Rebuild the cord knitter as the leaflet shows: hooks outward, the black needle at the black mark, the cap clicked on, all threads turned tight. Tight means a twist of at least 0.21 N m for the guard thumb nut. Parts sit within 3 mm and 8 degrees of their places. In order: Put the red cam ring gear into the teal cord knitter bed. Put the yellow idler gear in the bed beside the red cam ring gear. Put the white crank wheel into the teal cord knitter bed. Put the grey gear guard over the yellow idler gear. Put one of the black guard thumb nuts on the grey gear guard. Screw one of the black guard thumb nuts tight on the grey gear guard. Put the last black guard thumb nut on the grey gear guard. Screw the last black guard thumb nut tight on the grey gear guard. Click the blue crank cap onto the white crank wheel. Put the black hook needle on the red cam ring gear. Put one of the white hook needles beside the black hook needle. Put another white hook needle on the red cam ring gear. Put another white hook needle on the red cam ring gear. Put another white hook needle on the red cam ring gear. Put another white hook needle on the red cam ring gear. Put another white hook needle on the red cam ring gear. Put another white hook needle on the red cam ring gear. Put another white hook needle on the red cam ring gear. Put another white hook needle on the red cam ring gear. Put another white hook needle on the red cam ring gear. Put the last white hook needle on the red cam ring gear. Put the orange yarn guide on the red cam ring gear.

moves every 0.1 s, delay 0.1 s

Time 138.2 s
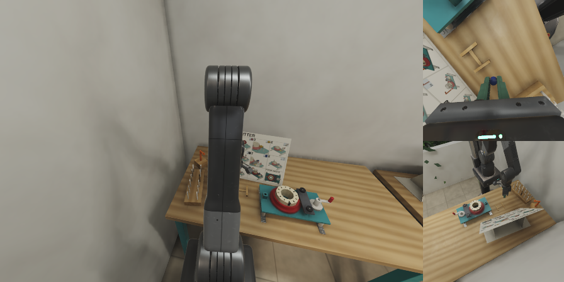C535 R530659379499600500434500425015e508524333

R553487484
R553488484
R554488485
R554487485
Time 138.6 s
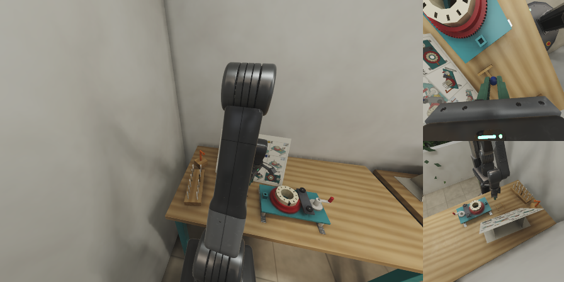C535 R552654373499600500434500425015e519522327

R553487485
R553488485
R553488485
R553487485
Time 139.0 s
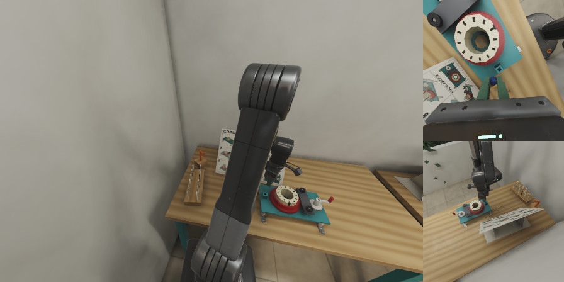C535 R575648367499600500434500425015e528522323

R553487484
R553488484
R553489485
R553491485
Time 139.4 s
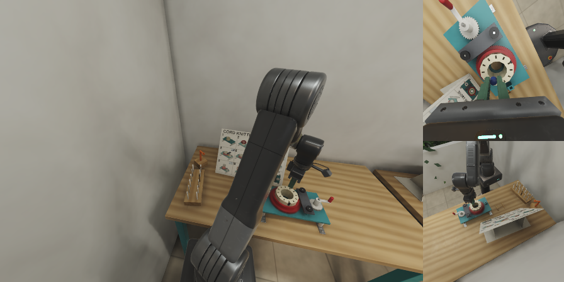C535 R598643360499600500434500425015e538524321

R553495485
R551502485
R545514486
R537524489
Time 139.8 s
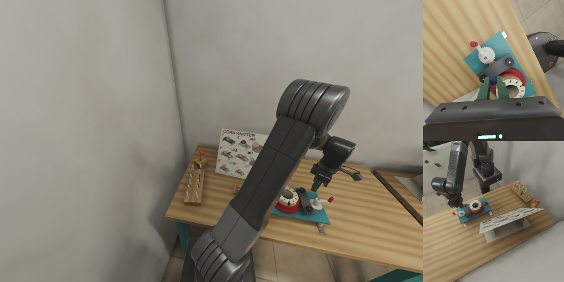C535 R620643354499600500434499425015e551529321

R522526493
R509522497
R501512499
hold
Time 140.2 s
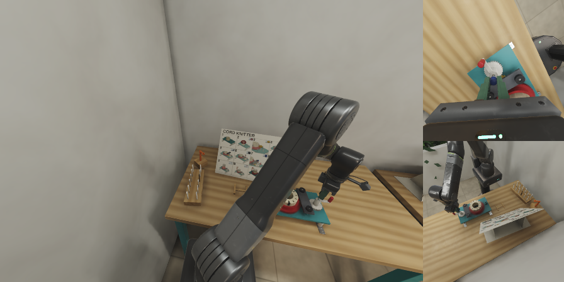C535 R629653352500600500434500425015e561536324

hold
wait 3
R497499500
hold
hold
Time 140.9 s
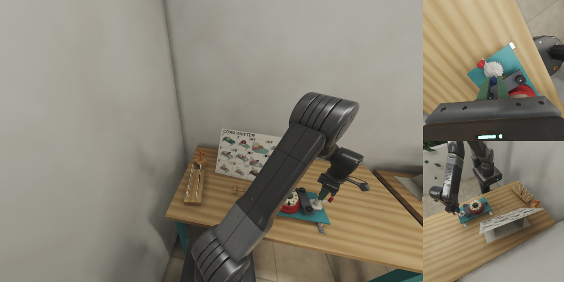C535 R629653352500600500434500425015e561537324

R499499499
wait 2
R500500499
R500502499
R500505499
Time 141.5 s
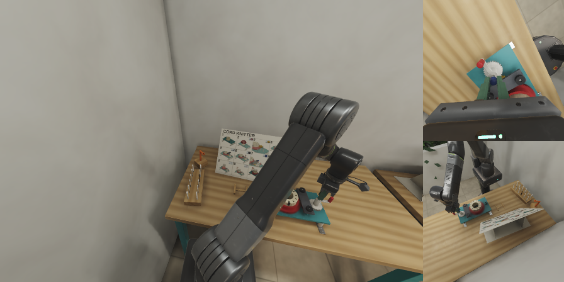C535 R629653352500600500434500425015e561537324

R499506499
R499506500
R499506500
R499506499
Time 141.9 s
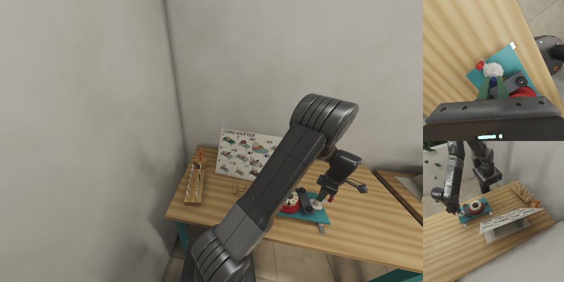C535 R629656352500600500434500425015e562538325

R499505499
R499505499
R499507499
hold
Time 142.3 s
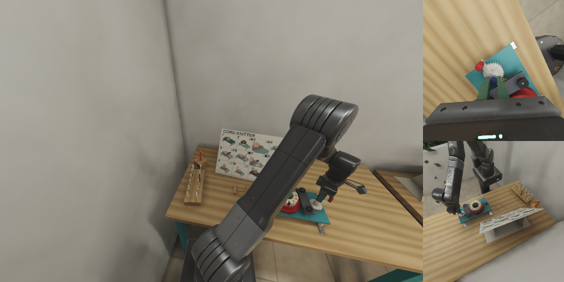C535 R629657352500600500434500425015e563539325

hold
R499502499
R499498499
R499497499
R499496499
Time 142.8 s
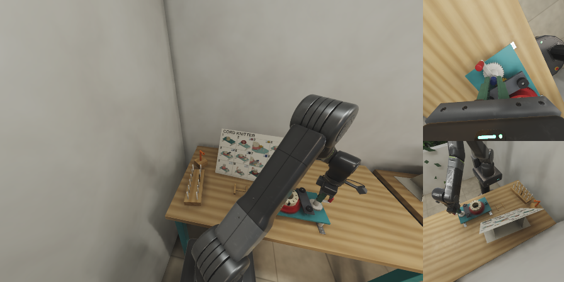C535 R629657352500600500434500425015e563539325

hold
hold
R499496499500500499511
hold
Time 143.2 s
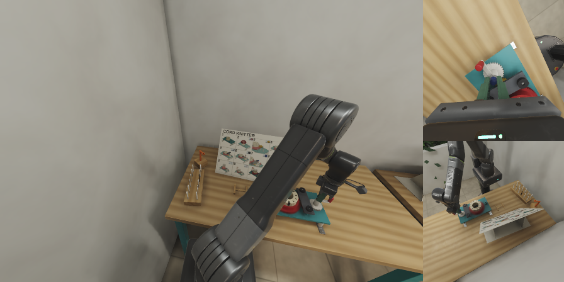C535 R628657352500600500434500425015e563539325

R499496499500500500500
hold
R499493499
R498481500500499500500
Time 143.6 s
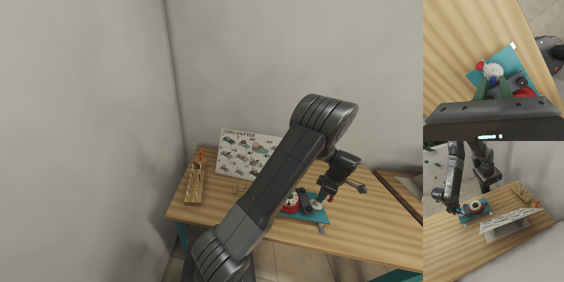C535 R629656352500600500434500425026e562538325

R488473502500497500490
R472473507500493500500
R458479511500488500500
R451487514500484500500
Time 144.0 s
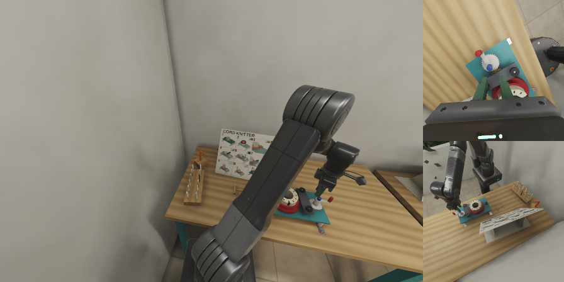C535 R621646354500600500440500420026e555533322

R447494515500482500500
R446499515500480500500
R446501515500478501500
R446502515500476501500
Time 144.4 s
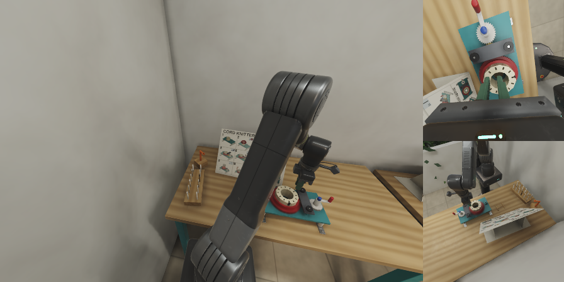C535 R599644360501600500465500406016e542525322

R445503515500475500500
R445503515500474500500
R446503514500473501500
R446503515500472501500
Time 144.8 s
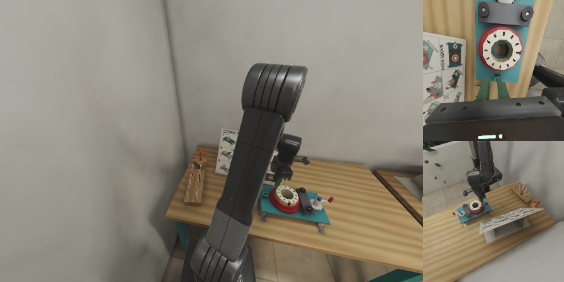C535 R576646367501600499502499400016e530522322

R446503515500472501500
R446503515500471501500
R446503515501471501500
R446503515501472500500
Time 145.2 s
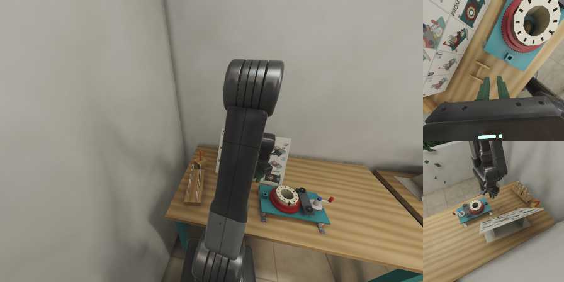C535 R554647373501600499543499410016e520520322

R446503515500472500500
R446504515500472501500
R447504516500473501500
R447504516500474501500
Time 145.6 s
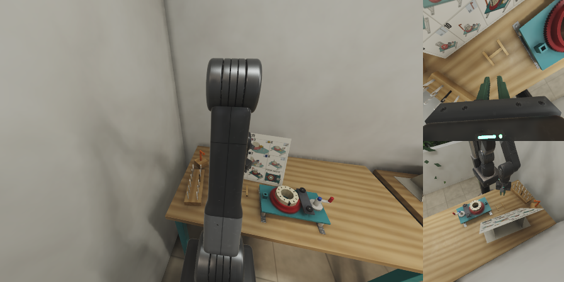C535 R531649380501600500576499435016e510520324

R446503516500475501500
R446503515500476501500
R447504515500478501500
R447506516500480501500
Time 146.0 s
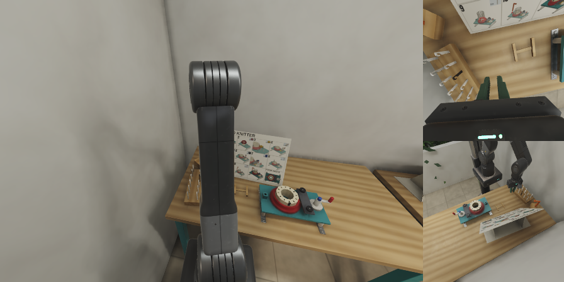C535 R511650386501600500593499462016e501521327

R448508516501482501500
R451511515501484501500
R460513512500488501500
R474514508500493500500
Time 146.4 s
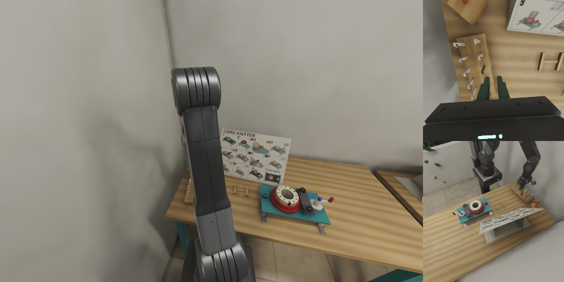C535 R487654393501600500600499491016e491524332

R487511504500497500500
R496505501
hold
R501499499
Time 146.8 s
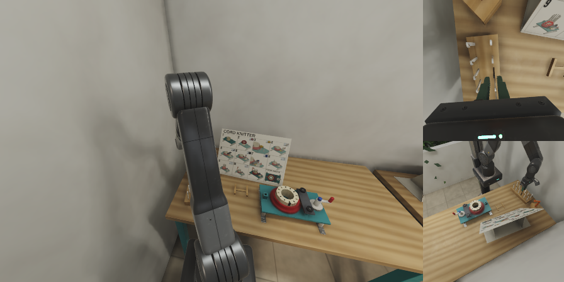C535 R482658394501600500600499496016e486528336

hold
hold
hold
R502499499
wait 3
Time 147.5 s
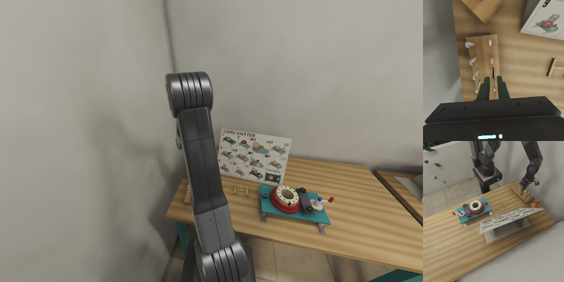C535 R482658394501600500600499496016e486528336

R501509498501500501500
R501517498
R501519498
R501515499
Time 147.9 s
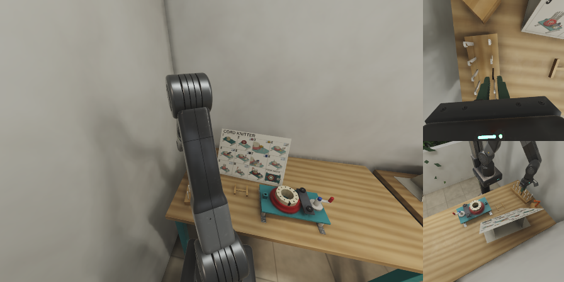C535 R482662394500600501600500496016e485529339

R501511499
R501508499
R500505499
R500503499
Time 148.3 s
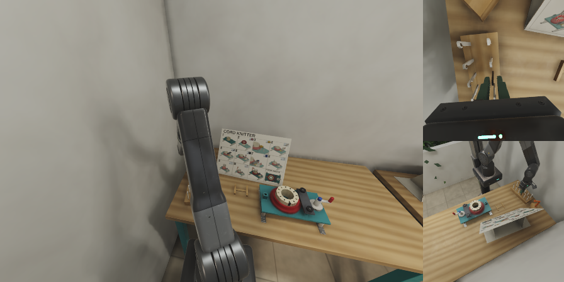C535 R482667394500600500600500496016e484532342

hold
R501500499
R501500499500499500484
hold
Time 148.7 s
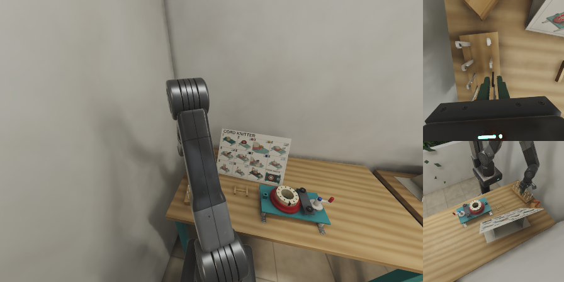C535 R482668394500600501600500496016e484532343

hold
hold
hold
hold
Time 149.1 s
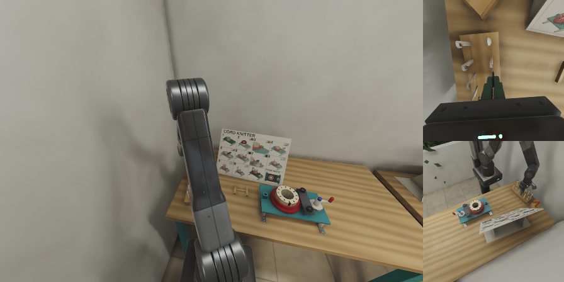C535 R482669394500600500600500497004e484532343

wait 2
R501486499
R502473498
R506464496
R514462493500501500500
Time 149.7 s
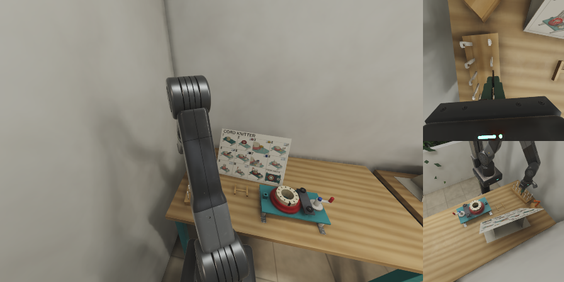C535 R482663394500600501600500497004e485529339

R528464488
R540470482500501500500
R547476479500502500500
R550480478
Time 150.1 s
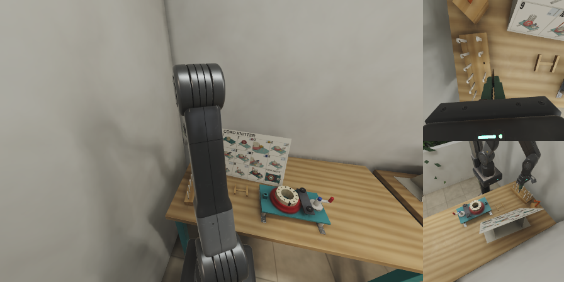C535 R493649390499600501600501495004e494521327

R551483478499502499500
R552485477499502499500
R552487477500503499500
R552487477
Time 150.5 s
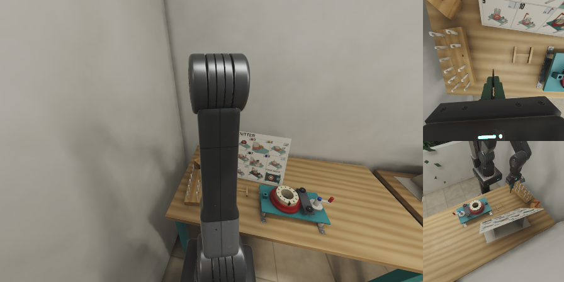C535 R514641380499600500600501492004e503517316

R552487477500502499500
R552487478500503499500
R552487478499503499500
R552487478499502499500
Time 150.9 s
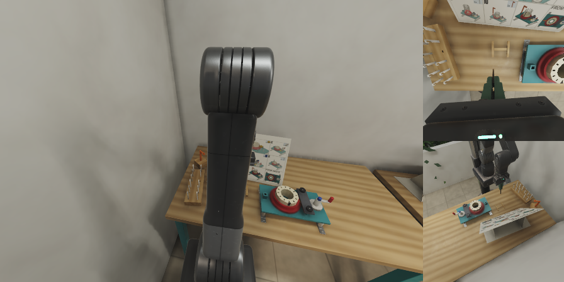C535 R536636371499600501599501488004e509515308

R552487478500502499500
R552488478500503499500
R553489477
R553491477499502499500
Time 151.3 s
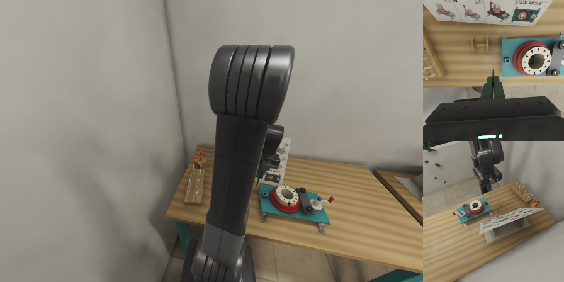C535 R558630362499600501599501485004e514514304

R553495478499502499500
R552501479500502499500
R547514480500502499500
R539524483
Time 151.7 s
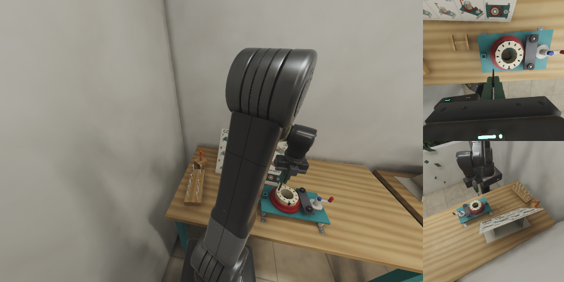C535 R580628352499600501598501482004e522515305

R524527490
R510523496
R502514499
hold
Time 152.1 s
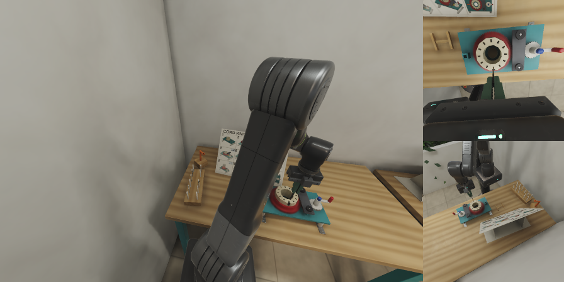C535 R591638348500600500598500481004e532519311

hold
hold
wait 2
R497500501
hold
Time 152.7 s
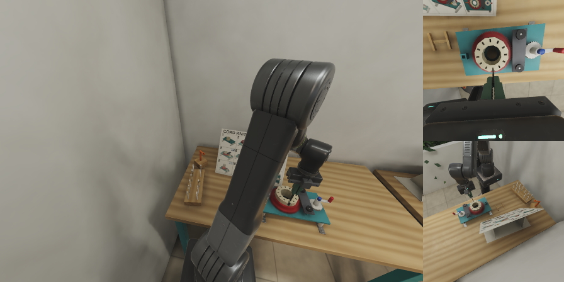C535 R592639348500600500598500481004e532519311

hold
hold
R500500499500501500500
R500501498
R499504499
